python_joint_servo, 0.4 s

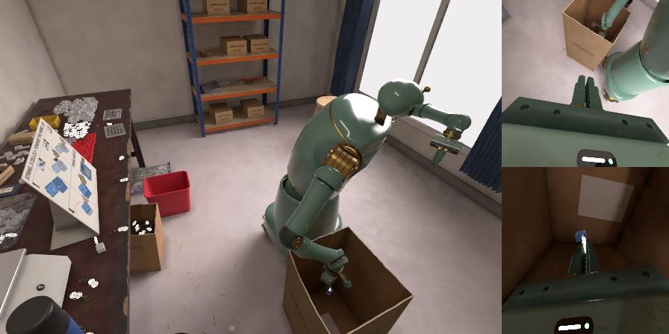R joints 11 46 -46 99 34 -63 -103, 289 -289 261, 0 0 -100, -17 -98 -1, 5. L joints 84 80 -48 125 -79 87 -83, 477 226 757, -11 -70 -71, -99 14 1, 4. Torso joints 18. Base. Camera 419 -1051 1450, -49 64 -59, 79 61 0
right.servo_j([0.200, 0.795, -0.810, 1.736, 0.594, -1.093, -1.802])
right.gripper.move(0.005)
left.servo_j([1.474, 1.390, -0.842, 2.186, -1.387, 1.525, -1.448])
left.gripper.move(0.004)
torso.move(0.018)
base.move(0.000, 0.000, 0.000)

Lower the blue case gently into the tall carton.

right.servo_j([0.309, 0.619, -0.892, 1.334, 0.509, -0.841, -1.942])
right.gripper.move(0.000)
left.gripper.move(0.007)
base.move(0.000, 0.000, 0.001)
